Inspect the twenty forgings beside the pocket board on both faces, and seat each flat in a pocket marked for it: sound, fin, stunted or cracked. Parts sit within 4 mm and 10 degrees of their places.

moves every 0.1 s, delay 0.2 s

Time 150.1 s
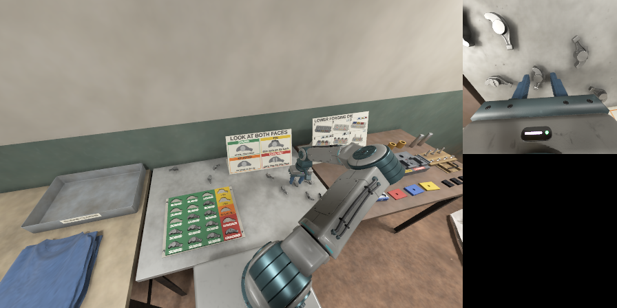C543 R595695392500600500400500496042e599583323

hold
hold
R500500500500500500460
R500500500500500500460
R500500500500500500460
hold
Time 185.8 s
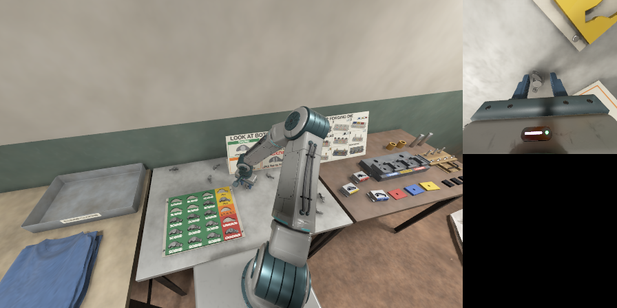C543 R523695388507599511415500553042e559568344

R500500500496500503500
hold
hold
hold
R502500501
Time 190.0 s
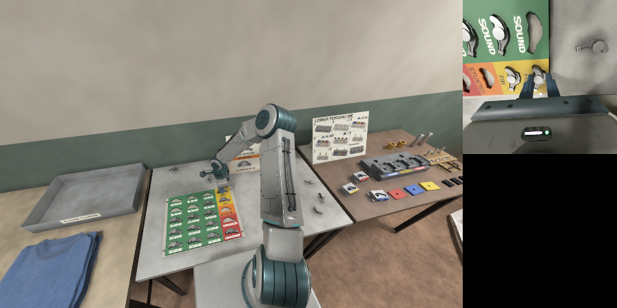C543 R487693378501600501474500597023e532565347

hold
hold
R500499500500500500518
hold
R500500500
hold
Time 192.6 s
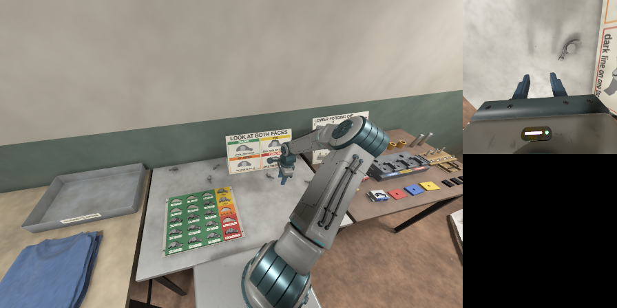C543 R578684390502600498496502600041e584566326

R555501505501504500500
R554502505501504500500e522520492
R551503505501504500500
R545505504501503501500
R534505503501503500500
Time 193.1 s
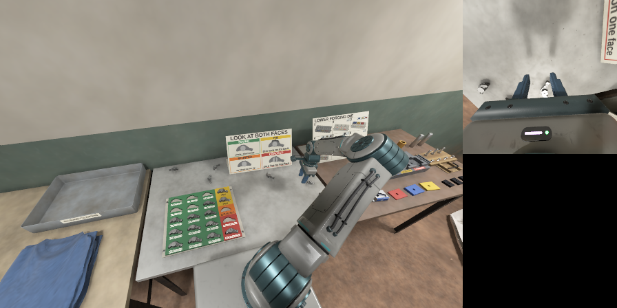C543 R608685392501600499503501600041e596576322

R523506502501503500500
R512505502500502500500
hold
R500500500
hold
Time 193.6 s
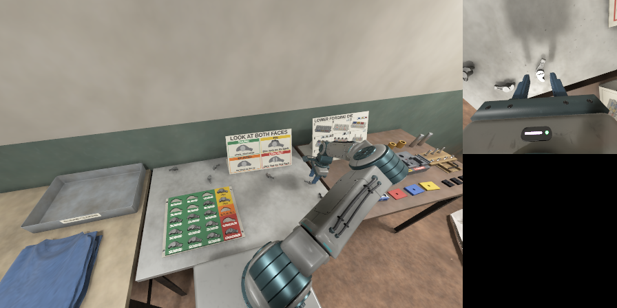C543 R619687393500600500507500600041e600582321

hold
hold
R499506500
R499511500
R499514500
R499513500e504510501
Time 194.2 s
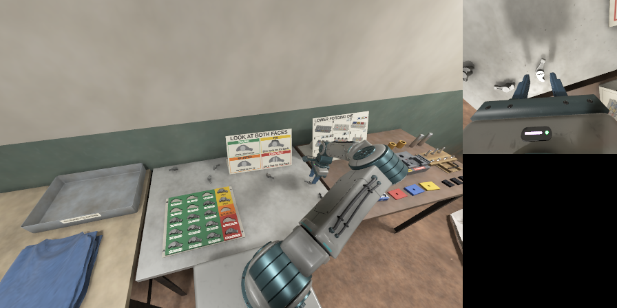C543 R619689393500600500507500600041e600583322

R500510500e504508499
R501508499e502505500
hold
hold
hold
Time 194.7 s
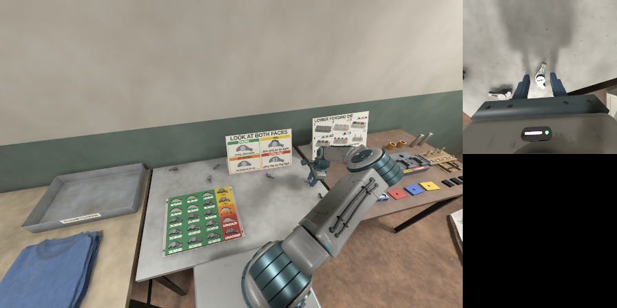C543 R619695393500600500507500600041e601587323

R500500500
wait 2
R500500500500500500460
R500500500500500500460
R500500500500500500464
hold
R500495500
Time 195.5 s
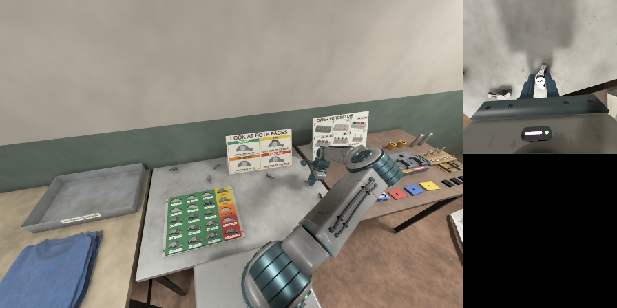C543 R619695393500600500507500600019e601587323

R500487500
R499477498498497500500
R496470494494491501500
R491466490491487503500
R486465484490486506500
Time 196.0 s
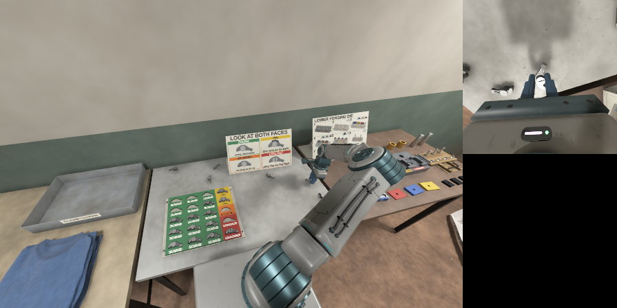C543 R618688392500600498504502600019e599582322

R481465478490486508500e498484490
R476465473490486509500e499483487
R472466470490486510500e498481486
R470467468490486511500e498480485
R468468466491487512500e498481484
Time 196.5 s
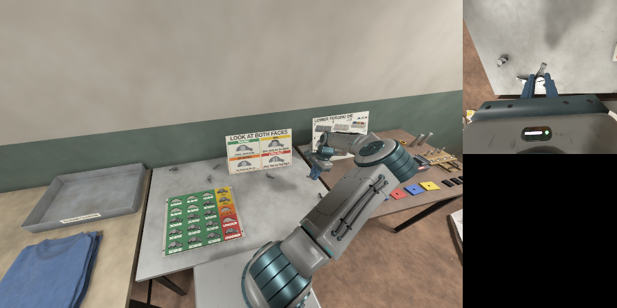C543 R609669382491597479476518595019e598571316

R466468465491488513500e497482484
R464469465491488514500e496483484
R463470466491488514500e496484485
R463470465491489514500e496485486
R462470465491489515500e496486486
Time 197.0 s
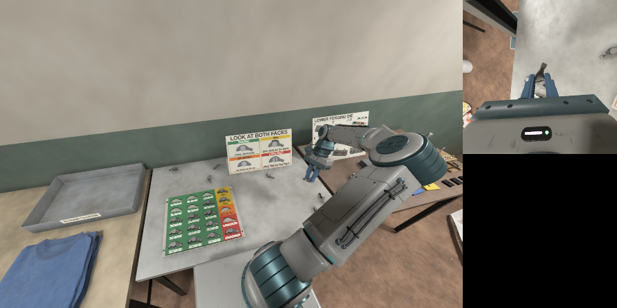C543 R591652363477589460449524583019e596561307

R461471466491489515500e496488487
R461472466491490515500e495489488
R461472466491490515500e495489489
R461472467491490515500e495490491
R461472469491490515500e496492493
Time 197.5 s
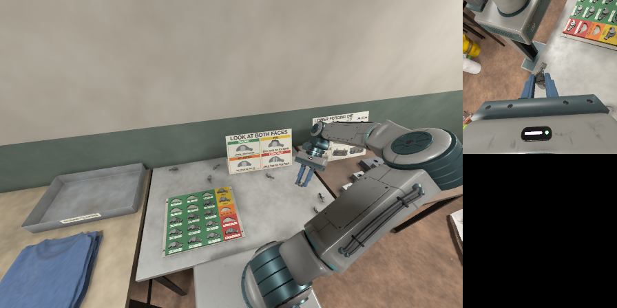C543 R570636345466574442428519567019e593554300

R460473470491490515500e496493494
R460473470491490515500e495494496
R460472471491491515500e495494497
R461472472491491516500e495495499
R461472473491491516500e495496502
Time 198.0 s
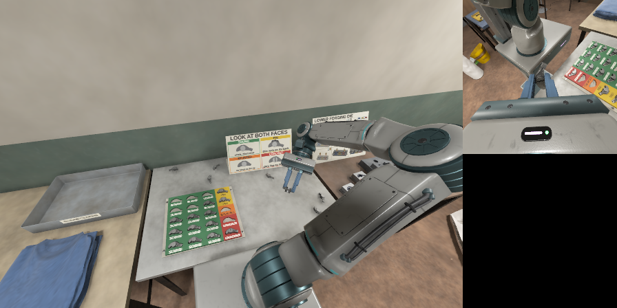C543 R549622328462553425413507549019e590549297

R461472474491491515500e495498505
R460472475491490515500e495499508
R460472477491490515500e494500511
R461471479491491515500e493501513
R461470479491491515500e492501516
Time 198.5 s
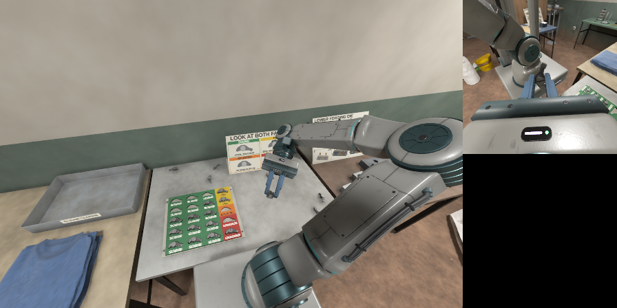C543 R527607314465530411406488532019e586548300

R461470480491491515500e490502520
R461469482490491515500e488504524
R462469483490491514500e486505527
R462469484490492514500e486508530
R462468485489492514500e490520538
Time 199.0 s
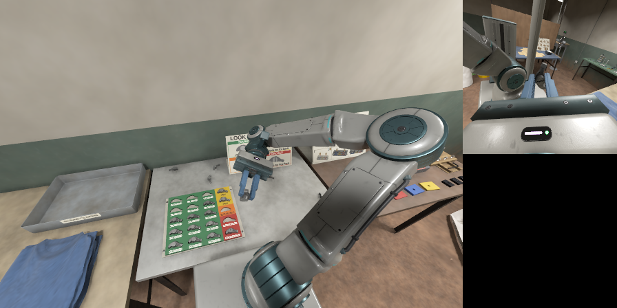C543 R507591303478506403408466519019e580549311

R464469487489493514500e488523539
R468471489489494513500
R473476491491496510500
R479482493493497507500
R487489496495499505500
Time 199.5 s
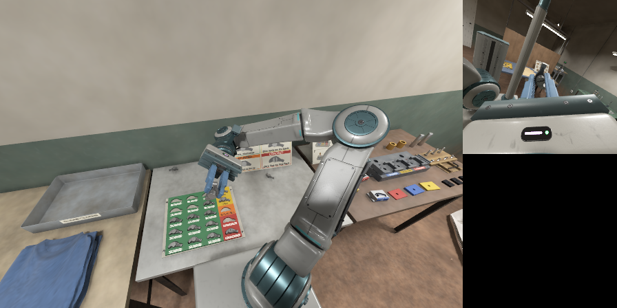C543 R488575296493484401416447514019e570556328

R495495498497500502500
hold
hold
hold
R497510498504500502500
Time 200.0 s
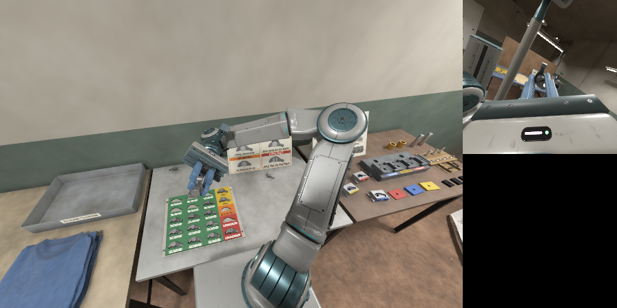C543 R483571294496478403419443516019e567557331

R494522496508501505500
R490533494512501508500
R489541493515501509500
R489544493517501509500
R490544494517500509500e491504508
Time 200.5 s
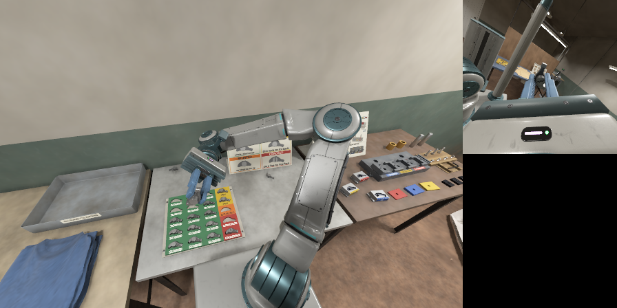C543 R480582292496491401425435509019e564559335

R491544496517499509500e491505509
R491544498517499509500
R492543499518498509500
R494543501518498509500
R496543503517497508500
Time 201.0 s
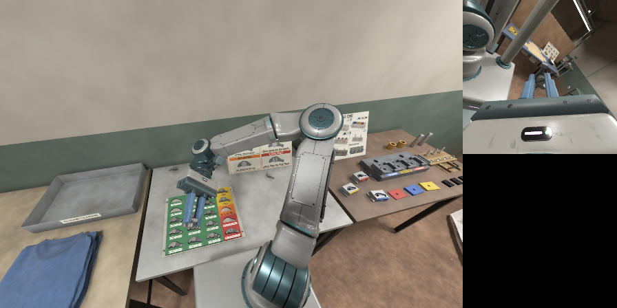C543 R475606290496521402437424486019e558561339

R498543506517496508500
R499542508518496508500e493500502
R500541510517496507500e494500502
R502541512517495507500e494499501
R504540515517494507500e494498500
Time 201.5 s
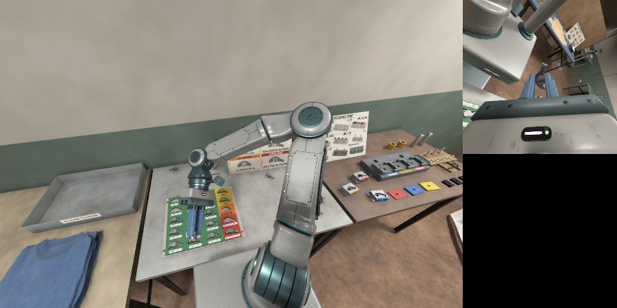C543 R473630293497550414451424457019e554562341

R506539517517493507500e495497499
R508538519517493506500e496496498
R510537521517492506500e497496498
R511535523517492506500e498496498
R513534525516491506500
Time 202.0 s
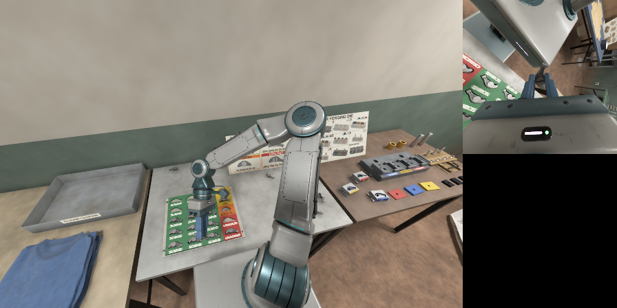C543 R476652302499574433467436430019e551561341

R515533526516490505500
R517531528516490505500
R517528529515490505500
R518526529515489504500
R519525529515489503500
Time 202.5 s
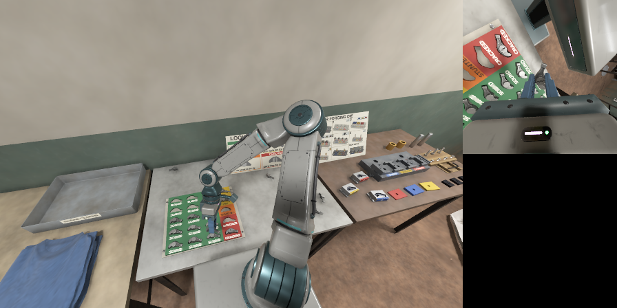C543 R484670316500590457487457410019e551560340

R518522528515489503500e499495496
R518519527515488503500e498494495
R516517524515488502500e491491495
R512515519515489501500e485490495
R508512513513491500500e482492497
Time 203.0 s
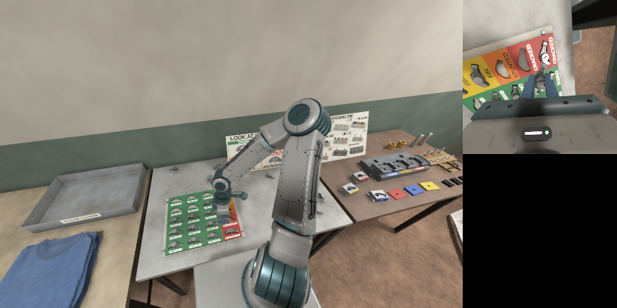C543 R494683332500599484510484402019e549557338

R504510507510493500500e483495500
R501509503505496500500e488501504
R500508501
R500505500
hold
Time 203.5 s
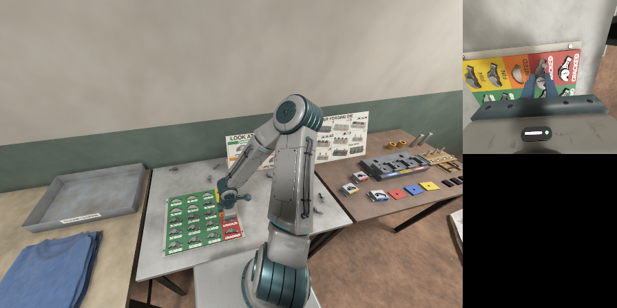C543 R497689337501600501523501403019e543556339

hold
hold
R500504500
R500509500
R500509500
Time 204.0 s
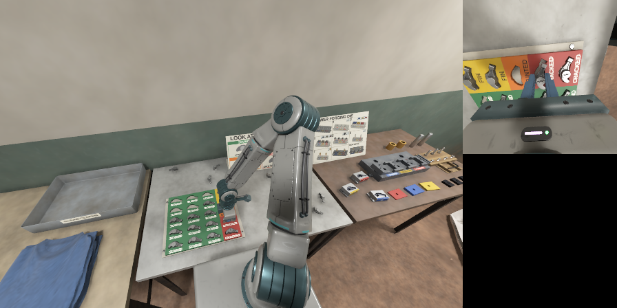C543 R497690337501600501523501403019e542557340

R500505501
R500502500
hold
hold
hold
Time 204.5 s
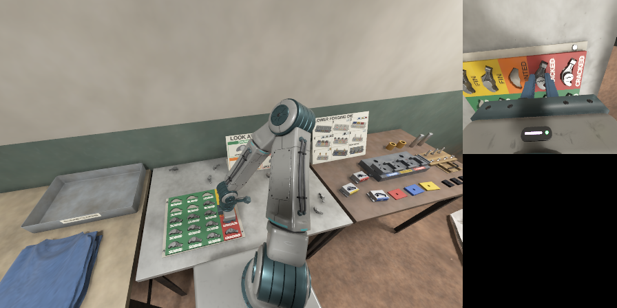C543 R497693337501600501523501403019e542559342

R500500500500500500523
hold
hold
hold
R500496500
R500488500
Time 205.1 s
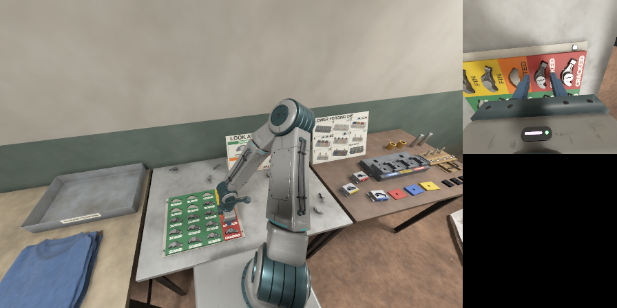C543 R497693337501600501523501403042e542559342

R503484502500504500500
R509486506499511499500
R517489512498516499500
R526491518497518498500
R535493521497519498500e531498489
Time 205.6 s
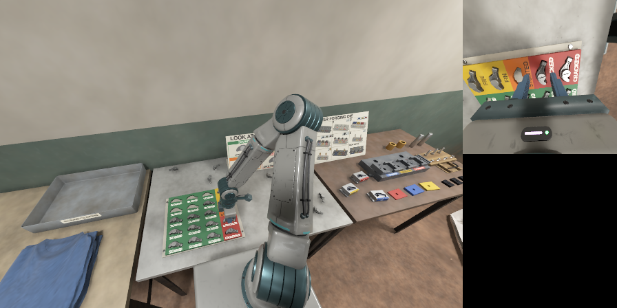C543 R500687339502600500512500401042e546553336

R542495522497519498500e535500487
R547496522498519498500e534500485
R550496521499518498500e532500484
R552496518499518498500e530500483
R553497515499517498500e527500482
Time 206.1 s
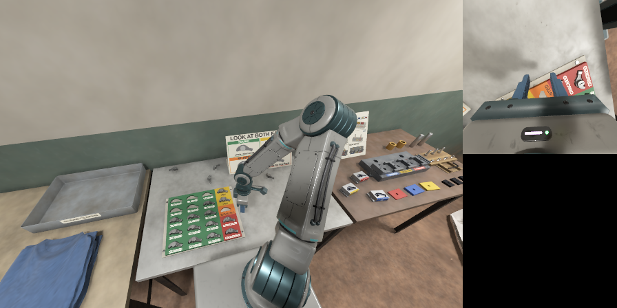C543 R521684350504600494477495403042e564552329

R554498514500516498500e525500481
R554498512501516498500e525501481
R554498510502516499500
R554499509502516500500
R555499508502515500500
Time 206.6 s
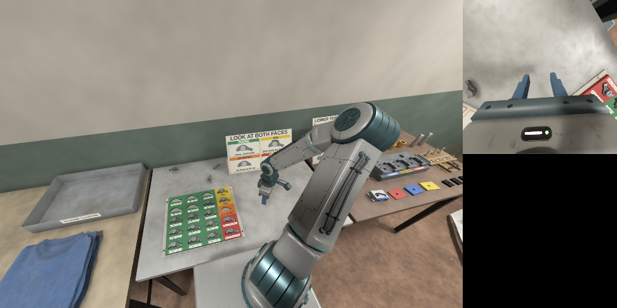C543 R550682358504600492447496415042e578553318

R555500507502515499500
R555500507502515499500e522508483
R555500507503516500500e524510482
R556500506503516500500e522511483
R555501506502516500500
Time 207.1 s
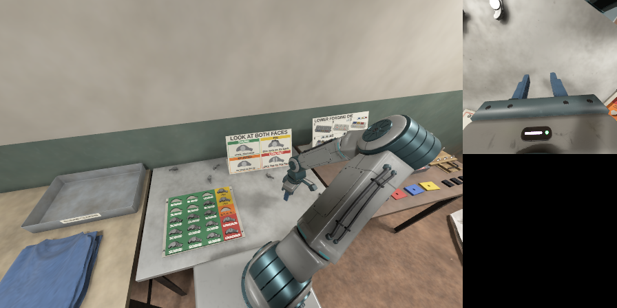C543 R581682362502600495425498434042e591556308

R554502507502516500500
R555503507502517500500
R553505507502518500500
R549506508502518500500
R540507508501517500500e513520501
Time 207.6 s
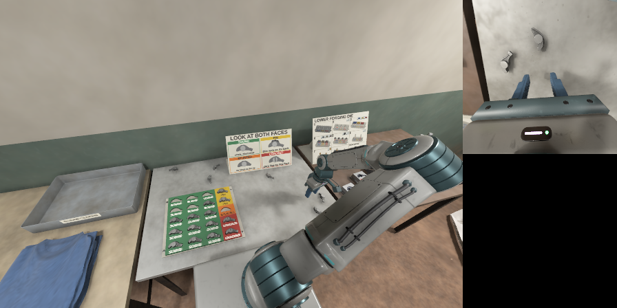C543 R611683366500600499408500461042e601565303

R528508506500516499500e509516503
R516508503500513499500e504510504
R507506502500508499500
R503504501500505500500
hold
